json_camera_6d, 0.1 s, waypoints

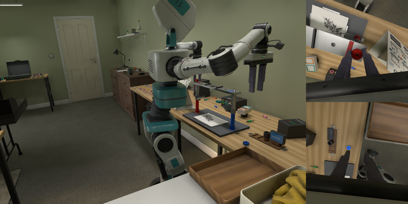R 485 -62 916, 7 95 29, -92 17 -36, 42. L 347 -178 1525, 7 95 29, -77 -14 62, 31. Base. Camera 576, -7 -95 -29
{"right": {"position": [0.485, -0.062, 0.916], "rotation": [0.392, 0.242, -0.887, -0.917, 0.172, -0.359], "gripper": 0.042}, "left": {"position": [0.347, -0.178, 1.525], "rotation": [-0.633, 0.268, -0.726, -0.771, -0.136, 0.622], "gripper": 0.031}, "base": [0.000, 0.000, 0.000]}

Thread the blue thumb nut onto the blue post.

{"right": {"position": [0.486, -0.053, 0.922], "rotation": [0.390, 0.243, -0.888, -0.918, 0.175, -0.356], "gripper": 0.058}, "left": {"position": [0.347, -0.178, 1.525], "rotation": [-0.638, 0.267, -0.722, -0.767, -0.137, 0.627], "gripper": 0.000}, "base": [0.000, 0.000, 0.000]}
